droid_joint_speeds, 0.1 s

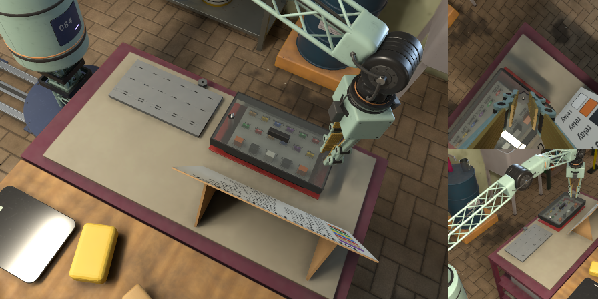R joints 7 71 29 0 81 141, 1118 -142 968, 0 0 -100, 52 -85 0, 25. Torso joints 138. Base. Camera 1022 -716 1800, -16 47 -87, 89 44 8

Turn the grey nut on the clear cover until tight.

[0.00, -0.01, 0.00, 0.00, 0.00, 1.50, 1.00, 0.000, 0.000, 0.000, 0.00]
